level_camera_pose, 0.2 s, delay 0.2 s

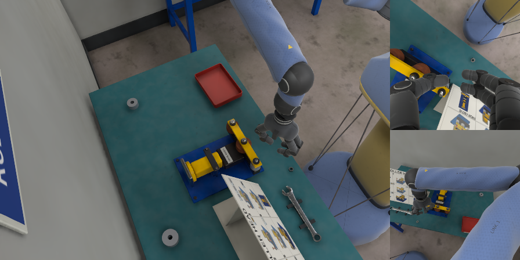R 198 1031 531, 0 100 -1, 83 -1 -56, 24, tips 0 -24 158, 15 22 160, -15 22 160. Base. Camera 1182, -7 86 51, 100 8 0
R549758383500600499583499444024t500500500i500500500m500500500 B500500500

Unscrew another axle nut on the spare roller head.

R540758387500600500520500402024
